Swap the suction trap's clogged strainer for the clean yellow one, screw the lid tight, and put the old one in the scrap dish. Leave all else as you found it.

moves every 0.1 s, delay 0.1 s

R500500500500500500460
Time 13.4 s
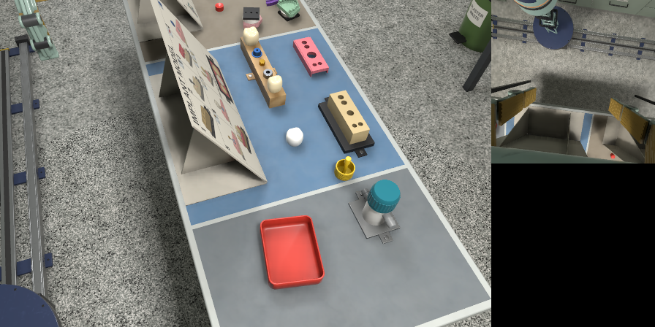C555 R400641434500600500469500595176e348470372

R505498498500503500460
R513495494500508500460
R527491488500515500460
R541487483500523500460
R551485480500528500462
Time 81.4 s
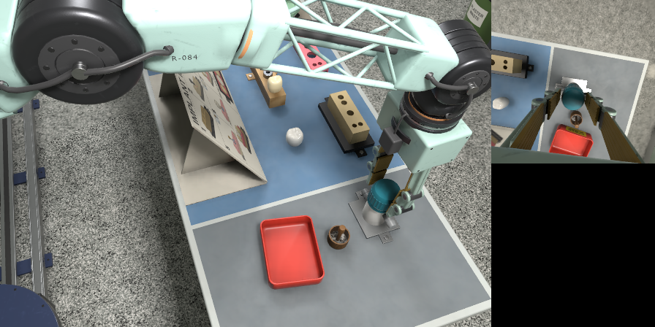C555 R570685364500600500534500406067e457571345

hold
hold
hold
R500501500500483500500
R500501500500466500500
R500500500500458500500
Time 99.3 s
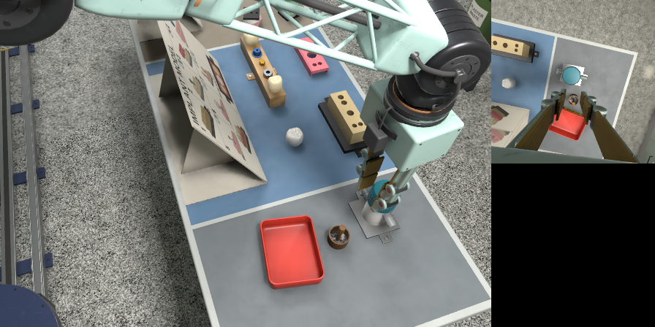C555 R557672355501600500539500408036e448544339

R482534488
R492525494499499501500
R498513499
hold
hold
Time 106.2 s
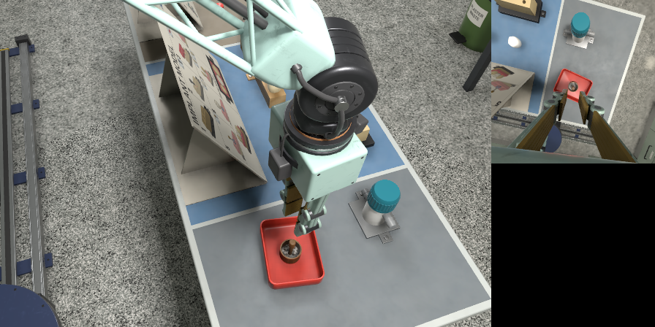C555 R523666341500600500541500409032e427512331

done
